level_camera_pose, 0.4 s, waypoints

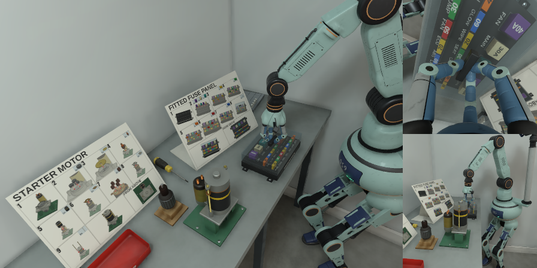R 226 683 827, -1 100 0, -79 -1 61, 5, tips 0 -19 145, 6 4 144, -4 4 145. Base. Camera 774, -6 60 79, 100 10 0
R557671457499600500421499561005t500500500i500500500m500500500 B500500500

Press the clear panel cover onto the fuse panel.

R557674457499600500421499561040t500533477i465478461m535477458
